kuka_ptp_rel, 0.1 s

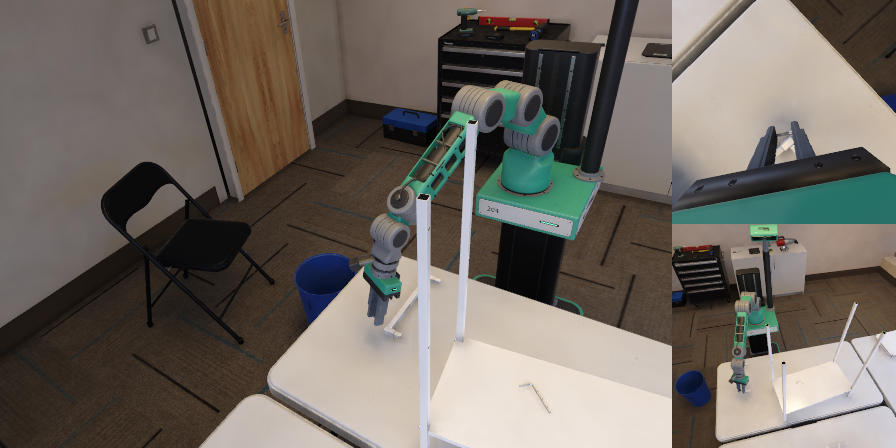R joints 16 39 23 67 3 37 11, 654 -187 86, 21 -10 -97, -48 -88 -1, 26. Torso joints 541. Camera 1398 333 1050, -63 -52 -58, -57 82 -11

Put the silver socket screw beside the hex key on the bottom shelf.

PTP_REL {A1 -0.97, A2 -4.58, A3 1.59, A4 4.76, A5 -1.01, A6 -2.62, A7 -0.48}
GRIP(0.0)
